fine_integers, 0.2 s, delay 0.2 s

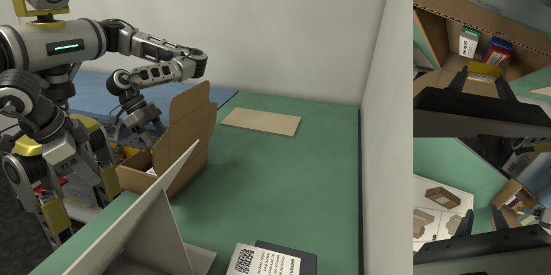R 435 -213 174, 10 44 -89, -81 55 18, 40. L 387 61 104, 56 12 -82, -20 98 1, 59. Base. Camera 916 -540 511, -48 76 -44, 85 53 0
43518,-21288,17422,-12573,24981,5120,4001,38655,6069,10380,-2538,25181,880,5911,0,0,0

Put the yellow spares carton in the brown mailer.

43499,-21267,17409,-12572,24977,5135,4001,38915,1485,10293,-1105,25267,427,5244,-11,1,0
